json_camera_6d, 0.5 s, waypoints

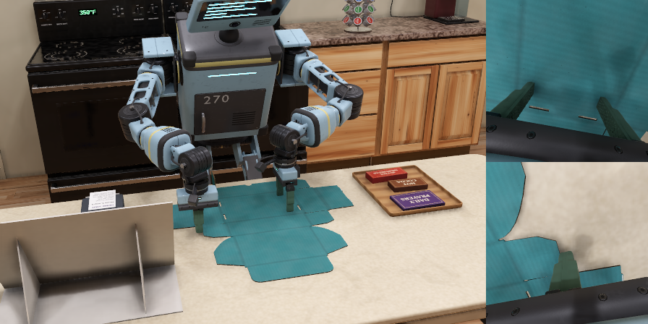R -126 189 1567, 2 92 40, -98 10 -18, 0. L 131 118 1714, 3 91 41, -22 -39 90, 100. Base. Camera 1559, -3 -91 -40
{"right": {"position": [-0.126, 0.189, 1.567], "rotation": [0.202, 0.383, -0.902, -0.979, 0.100, -0.176], "gripper": 0.000}, "left": {"position": [0.131, 0.118, 1.714], "rotation": [-0.976, 0.116, -0.185, -0.216, -0.389, 0.895], "gripper": 0.100}, "base": [0.000, 0.000, 0.000]}

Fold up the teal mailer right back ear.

{"right": {"position": [-0.107, 0.150, 1.556], "rotation": [0.204, 0.384, -0.901, -0.978, 0.110, -0.175], "gripper": 0.000}, "left": {"position": [0.131, 0.128, 1.718], "rotation": [-0.975, 0.112, -0.192, -0.221, -0.385, 0.896], "gripper": 0.100}, "base": [0.000, 0.000, 0.000]}
